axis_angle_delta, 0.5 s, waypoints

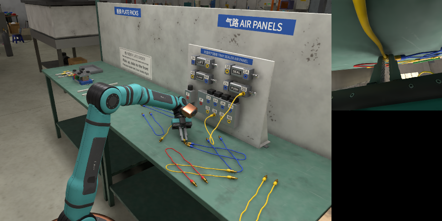R 655 219 866, -10 -79 -60, 99 -12 -1, 11. Base. Camera 214 -944 1597, 25 88 -41, 96 -28 0

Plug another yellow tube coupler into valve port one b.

position: 0.1 0.1 0.8; rotation: 0.76 -0.65 0.06 0.1; gripper: 0.0
base: 0.0 0.0 0.0
